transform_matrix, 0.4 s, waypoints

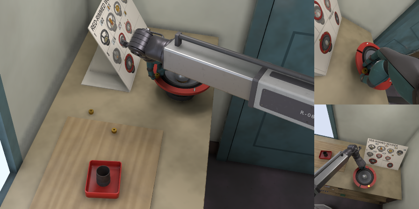R 750 -253 117, -1 0 -100, -30 -95 0, 23, tips 15 28 122, 24 67 123, 6 67 122, -9 31 78, -18 32 68. Base. Camera 383 818 1059, 23 -68 -70, -92 -37 7
matrix: 0.954 -0.298 -0.008 0.750 -0.298 -0.954 0.000 -0.253 -0.008 0.002 -1.000 0.117; gripper: 0.023; thumb: 0.015 0.028 0.122; index: 0.024 0.067 0.123; middle: 0.006 0.067 0.122; ring: -0.009 0.031 0.078; little: -0.018 0.032 0.068
base: 0.000 0.000 0.000

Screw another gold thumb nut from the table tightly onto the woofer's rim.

matrix: 0.842 0.539 -0.009 0.748 0.539 -0.842 0.000 -0.253 -0.008 -0.005 -1.000 0.118; little: -0.018 0.033 0.070
